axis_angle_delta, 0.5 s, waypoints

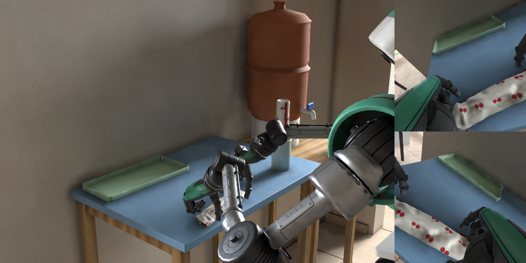R 579 -40 24, -4 21 -98, 98 19 0, 44, tips 15 6 124, 15 87 125, 6 44 74, -10 40 66, -22 39 60. L 552 122 25, 4 -23 -97, -98 -19 0, 44, tips 15 -6 124, 15 -87 125, 6 -43 74, -10 -40 66, -22 -39 60. Base. Camera -282 1044 665, 65 -70 -31, -73 -68 -1

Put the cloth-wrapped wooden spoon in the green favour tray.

right position: 0.0 -0.1 -1.0; gripper: 3.3; thumb: 0.0 0.7 0.0; index: 0.0 -0.9 0.0; middle: 0.0 0.0 0.0; ring: 0.0 0.0 0.0; little: 0.0 0.0 -0.1
left position: 0.0 0.0 -0.8; gripper: 3.3; thumb: 0.0 -0.7 0.0; index: 0.0 1.0 0.0; ring: 0.0 0.0 0.0; little: 0.0 0.0 0.0
